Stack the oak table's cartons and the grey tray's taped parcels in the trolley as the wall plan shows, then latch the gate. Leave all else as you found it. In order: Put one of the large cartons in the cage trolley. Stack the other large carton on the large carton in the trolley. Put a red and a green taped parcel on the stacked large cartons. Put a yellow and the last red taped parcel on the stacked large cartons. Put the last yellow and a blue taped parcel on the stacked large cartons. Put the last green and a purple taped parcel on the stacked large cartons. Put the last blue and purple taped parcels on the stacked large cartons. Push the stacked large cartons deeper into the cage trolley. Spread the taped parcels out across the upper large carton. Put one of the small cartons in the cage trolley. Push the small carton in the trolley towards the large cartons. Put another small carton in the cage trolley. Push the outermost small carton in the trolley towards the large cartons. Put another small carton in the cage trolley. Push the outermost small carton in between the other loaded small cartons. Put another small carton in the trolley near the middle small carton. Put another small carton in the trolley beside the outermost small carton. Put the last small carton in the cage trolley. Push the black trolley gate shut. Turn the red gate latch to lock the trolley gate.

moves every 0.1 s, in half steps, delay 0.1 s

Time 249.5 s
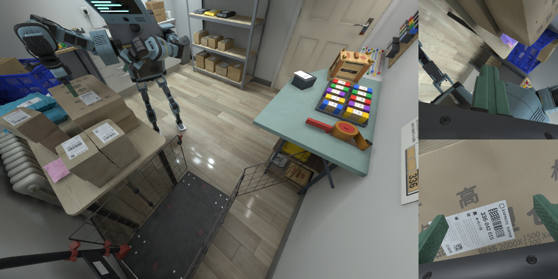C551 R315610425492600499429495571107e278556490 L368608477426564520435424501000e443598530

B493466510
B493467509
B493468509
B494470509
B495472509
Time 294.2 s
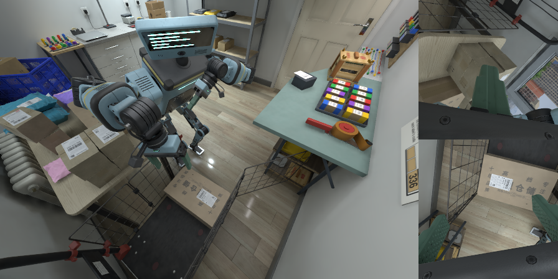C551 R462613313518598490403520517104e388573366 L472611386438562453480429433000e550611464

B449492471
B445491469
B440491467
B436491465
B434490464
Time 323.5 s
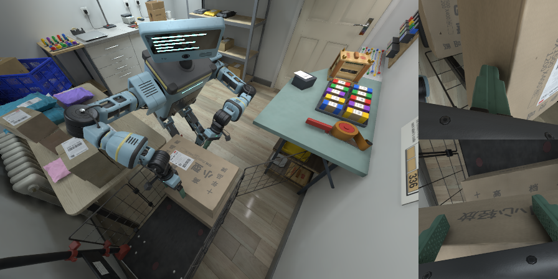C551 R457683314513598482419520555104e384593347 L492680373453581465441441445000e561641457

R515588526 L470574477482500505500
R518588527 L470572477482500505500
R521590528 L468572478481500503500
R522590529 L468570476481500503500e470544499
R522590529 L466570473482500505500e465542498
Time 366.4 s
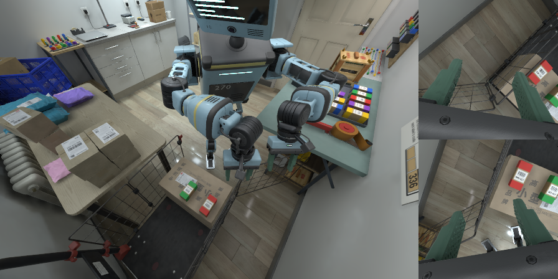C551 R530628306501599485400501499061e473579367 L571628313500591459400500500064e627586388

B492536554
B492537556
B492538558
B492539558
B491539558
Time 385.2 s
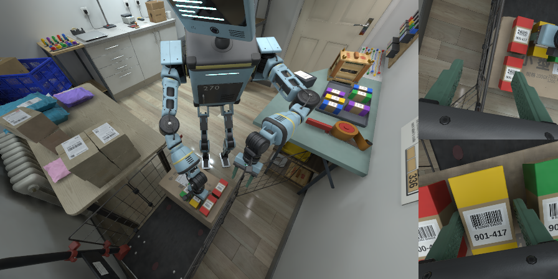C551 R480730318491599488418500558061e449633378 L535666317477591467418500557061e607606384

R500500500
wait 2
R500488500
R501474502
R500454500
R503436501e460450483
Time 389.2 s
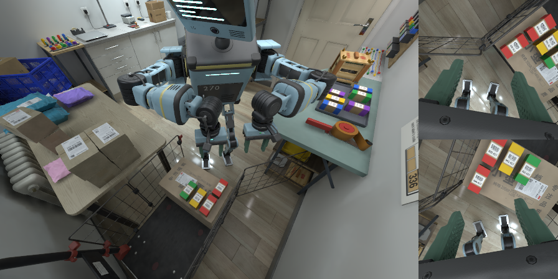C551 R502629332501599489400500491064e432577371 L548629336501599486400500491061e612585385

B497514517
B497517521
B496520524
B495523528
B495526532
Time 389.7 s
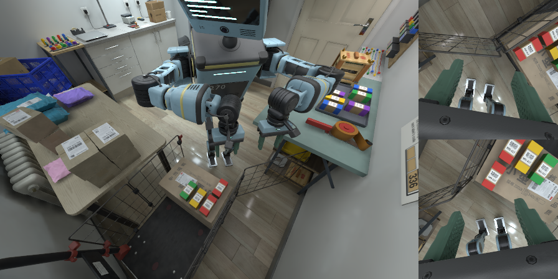C551 R519629333502599489401500484064e447577368 L565630341502599486401500484061e625585394

B494528535
B494530538
B493532540
B493533542
B492535544
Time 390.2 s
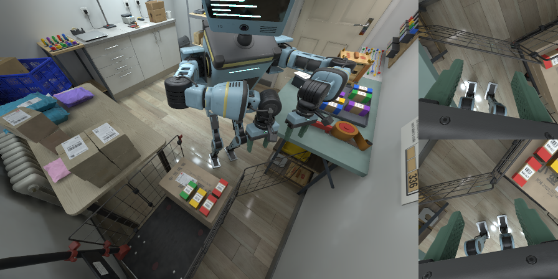C551 R554629341503599490404500470064e477577365 L598630354504599486404500471061e651585415

B492537546
L501500502 B492538546
B491538548
B491538548
B491538548
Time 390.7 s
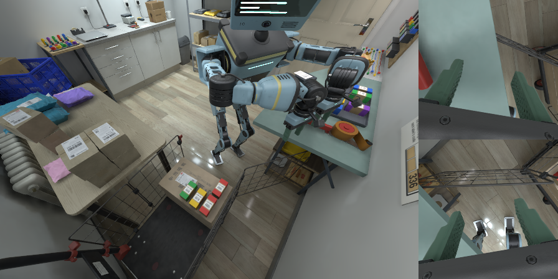C551 R596629357505599490411500454064e516577367 L637630378506599487411500455061e678585447

B492537546
B492536545
B492536545
B493535543
B493532540
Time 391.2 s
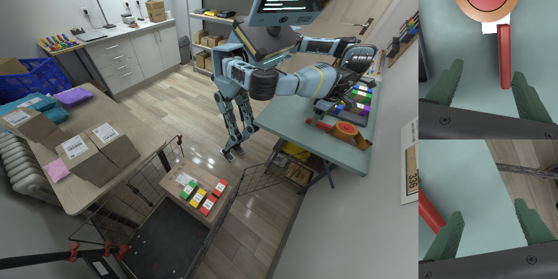C551 R635629380507599491421500439064e555577376 L672630408508599488420500440061e700585484

B493530538
B494528536
B495526532
B495524529
B496521526
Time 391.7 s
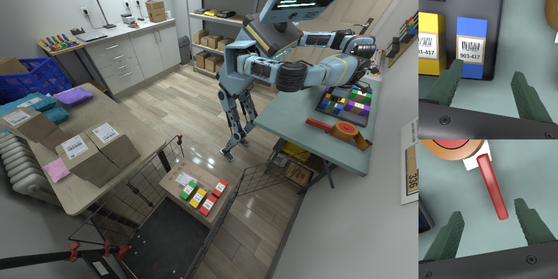C551 R663629404508599492430500428064e584577388 L695629437510599490430500429061e712585515

B497517522
R499500498 B497514518
B498511513
B499507509
B499504505
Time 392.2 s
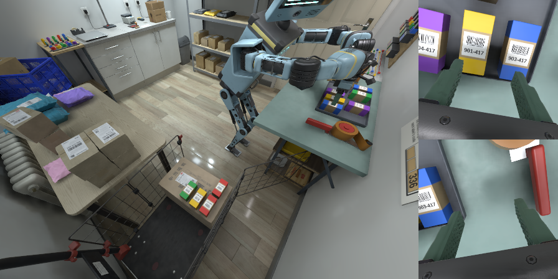C551 R677629419508599493436500423064e599577397 L706630454511599490436500423061e717585534

hold
hold
hold
hold
hold
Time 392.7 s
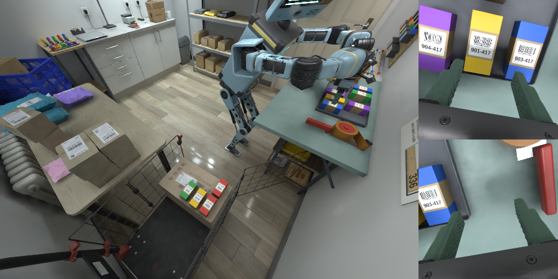C551 R678629420509599493437500422064e601577398 L707630456511599491436500423061e717585536

hold
hold
L506518499500498500500
L514536497500496500500
L522558495500496500500
L525570496500494500500
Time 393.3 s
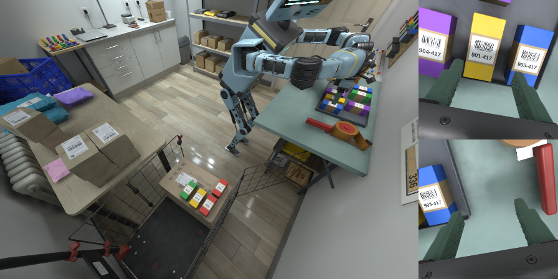C551 R678629420509599493437500422064e601577398 L710635455511599491438500422061e717587536

L519564497
L511550499500498500500
L504540498
L502534499
L500532500
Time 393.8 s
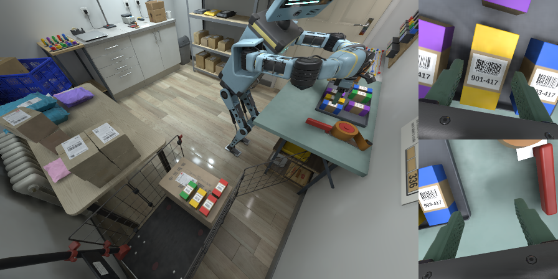C551 R678629420509599493437500422064e601577398 L713651455511599491440500420061e718595536

L498532501
L500524500
L500516500
L500508500
hold
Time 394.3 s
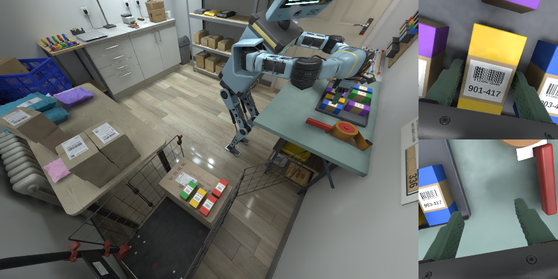C551 R678629420509599493437500422064e601577398 L713656455511599492440500420061e717598536

hold
L500500500500500500487
hold
hold
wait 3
L500490500
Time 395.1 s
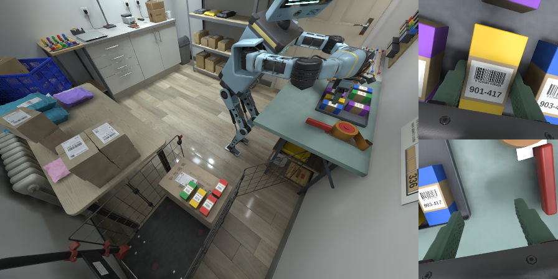C551 R678629420509599493437500422064e601577398 L713657455511599492440500420051e717598536

L500478500
L500454500499498498500
R501500502 L501432502
R507502510 L505424511
R520506521 L512430523
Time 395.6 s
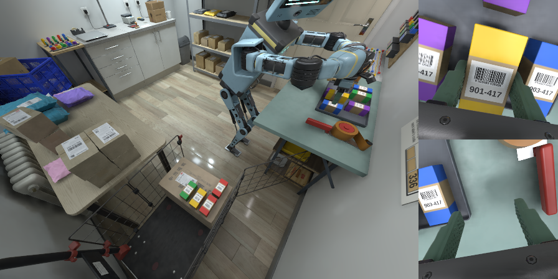C551 R678629420509599493437500422064e601577398 L713645455512599491441500420051e718594536

R541510544 L529452548
R558514565 L542472568
R564518573e570508554 L547484579
R561524567500498500500e565506557 L543486575
R551542543 L530490554
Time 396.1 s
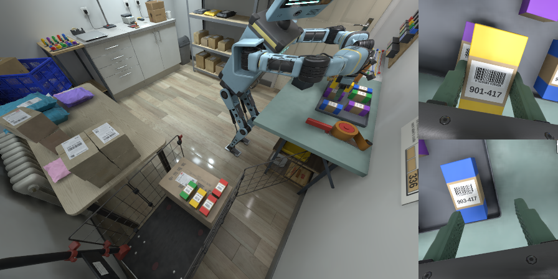C551 R692633435508599493437500422064e614579407 L723635472512599491441500420051e722589550

R538558517 L517494529
R522560500 L507498510
R511554495
R504544495
R500536500
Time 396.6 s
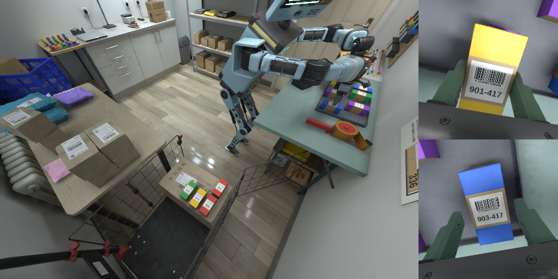C551 R699648438508599493437500422064e623586415 L726634477512599491440500420051e723588558

R500532500
R498532501
R500526500
R500518500
R500510500
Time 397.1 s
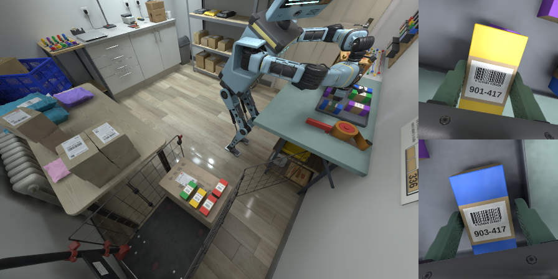C551 R699656438508599493438500422064e623592415 L726634477512599491441500420051e723588558

hold
hold
R500498500500500500484
hold
hold
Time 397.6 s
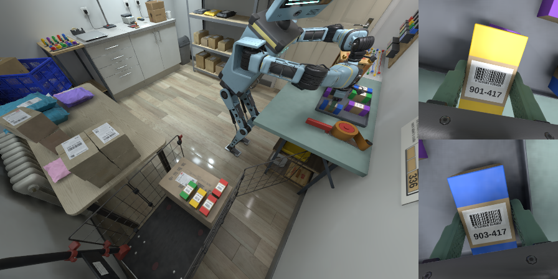C551 R699657438509599493438500422052e623592415 L726634477512599491441500420051e723588558

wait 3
R498492501
R498482501e500482500
R500460500
R499440498
R495428494498502501500 L494498496500502500500
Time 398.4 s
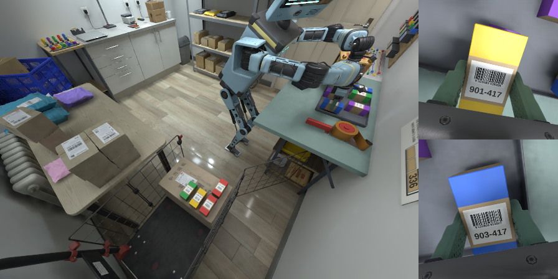C551 R699652438509599493438500422051e623589415 L726634477512599491441500420051e723588558

R487428484498506501500 L485498488500506500500
R470446464500512500500 L465496471500514500500
R454464445501518502500e454474458 L446494456500520500500
R442478431501524502500e443480450 L431492443500526500500e490490445
R437482425500526500500e434484451 L425492437501530502500e485488431
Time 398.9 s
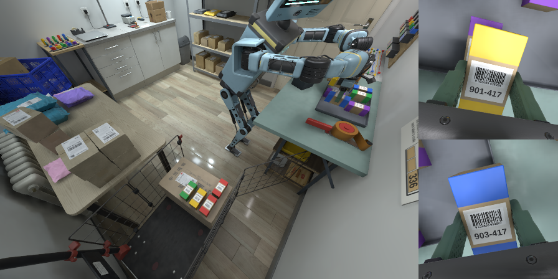C551 R693636431508599492431499428051e616581409 L719633471511599490433500426051e722588552

R433486422500526500500 L422492436501530502500e481492427
R434486424500528500500 L423492438500528500500e477494429
R435486425500528500500 L424492440500528500500e473494430
R439484430500524500500 L430492442498528501500e472494436
R454490445501518502500 L446496456498520501500
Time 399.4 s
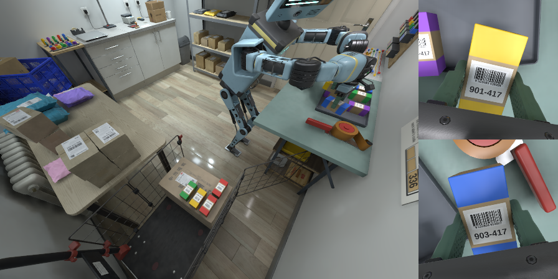C551 R675632410506599490415500448051e597577396 L698631454508599488415500447051e716586533

R471492465499512503500 L465496471500512500500
R486496485498506501500 L485498488500506500500
L496498497
hold
hold
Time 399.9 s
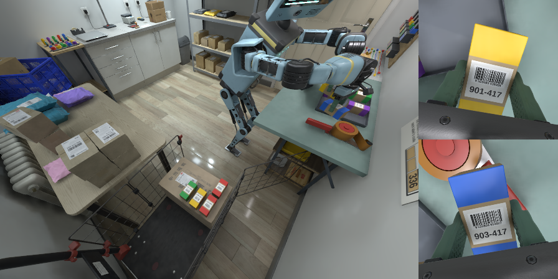C551 R668630402505599490410500456051e589577392 L689630447506599487410500457051e713585525

hold
B501498497
R500500500 B502495491
B503491484
B504487477
B505483470
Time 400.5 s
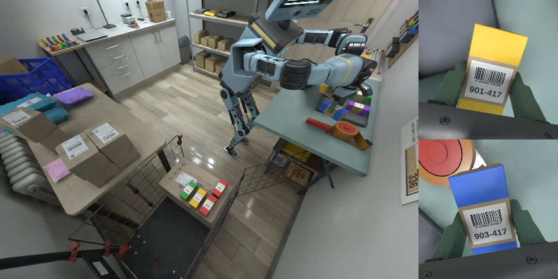C551 R664630398504599489409499459051e585577390 L687630443506599487409500459051e712585520

R499500498 L497500499 B506480465
B507477460
B507473454
B508471449
B509469445
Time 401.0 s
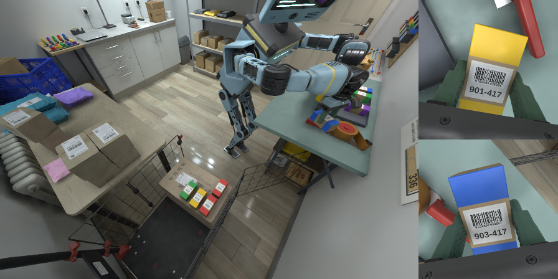C551 R636630375503599489403500474051e553577379 L666630415504599486403500474051e701585484

B509467442
B509465439
B510463436
B510462434
B510461433
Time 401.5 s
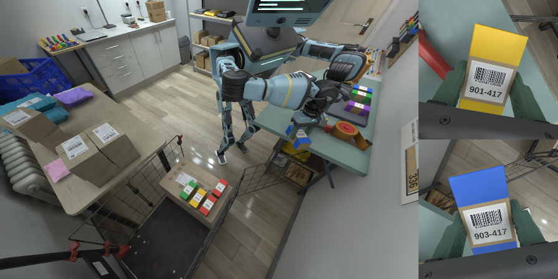C551 R595630352500599489400500494051e519577374 L632630386501599486400500495051e684585449

B510461432
B510462433
B510462434
B510463435
B510464437
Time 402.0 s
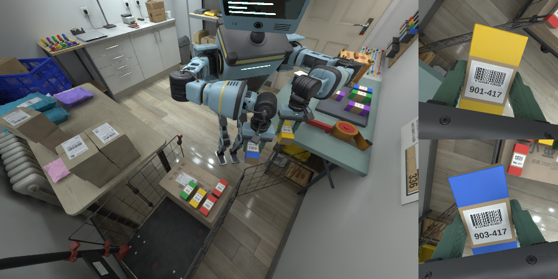C551 R539630337498599489402500520051e471577377 L584630359497599486402500521051e650585407

B510466440
B509467442
B508470447
B508472451
B507475456
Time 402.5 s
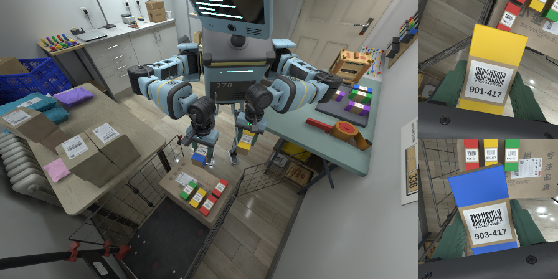C551 R488630335495599490409500542051e431577390 L536630347494599487409500542051e612585379

B506478461
B506482468
B505485474
B504488479
B502492486
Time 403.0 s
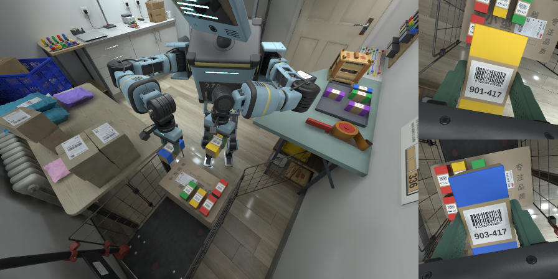C551 R456630340494599491416500554051e408577402 L506630345492599488416500555051e586585366

B501496493
hold
hold
hold
hold
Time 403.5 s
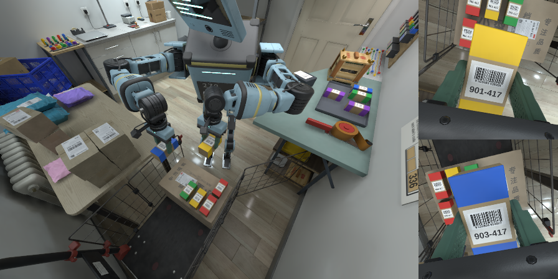C551 R451630342493599491418500557051e404577405 L501630346492599488418500557051e580585364

hold
R498522501 L498522501
R498550501 L497550499
R496582502 L495580498
R494600501 L493598499
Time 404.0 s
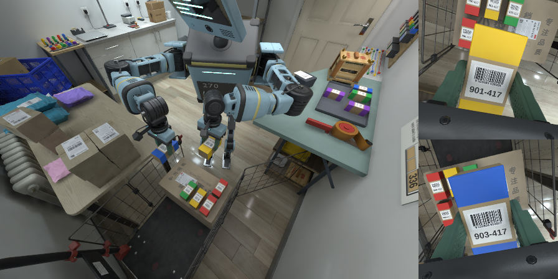C551 R450636342493599491418499557051e403580405 L500636346492599488418500557051e580588364

R492608502499502498500e496548497 L494608501500502500500
R494608501e499546498 L494610501
R496608500e506550495 L496608500
R498610501e512552492 L497608499
R498610501500500500500e514554493 L500608500
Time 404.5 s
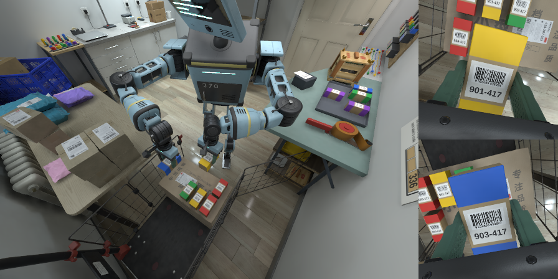C551 R449665342494599491418500557051e403593404 L499665345492599488418500557051e578603365

R498610501e519558493 L502610499
R499608498e521558494 L502608499
R498608501e526558493 L503608501
R500608500e529562496 L504608500
R499604498e534560496 L504606498
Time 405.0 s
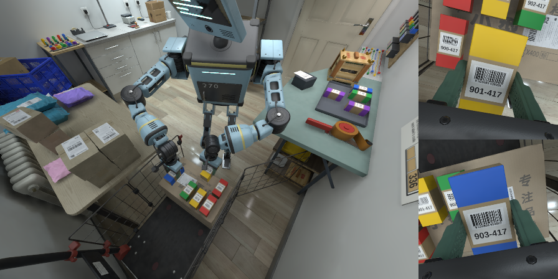C551 R448696342494599492418500558051e409609402 L499696345492599488418500557051e575619369

R498600501e537558497 L503600501
R500586500e538552499 L502586499
R501574502e536546500 L500574500
R501564502 L501564502
R500546500 L500544500
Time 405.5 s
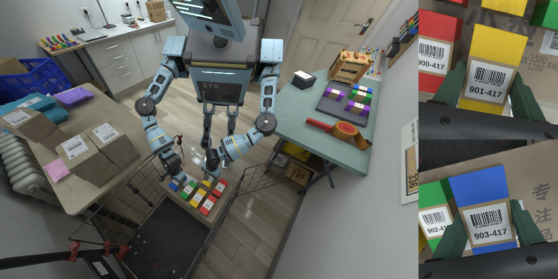C551 R448722341494599491418500558051e419624402 L500722345492599488418500557051e568632375

R500532500 L498532501
R500518500 L500520500
R500512500500500500510 L501512502501500502510
R500506500 L500504500
hold
